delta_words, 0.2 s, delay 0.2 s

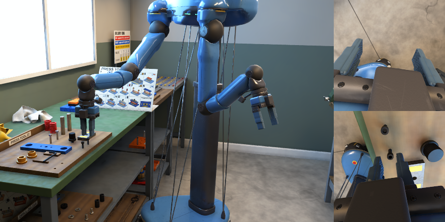R -343 452 1366, 0 100 0, -97 0 23, 26. L 435 378 1303, 26 92 -30, -75 0 -66, 94. Base. Camera 1376, 0 24 97, 100 -2 0

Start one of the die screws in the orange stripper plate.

R left 1 down 4 tipaway 0 L right 0 B500500500
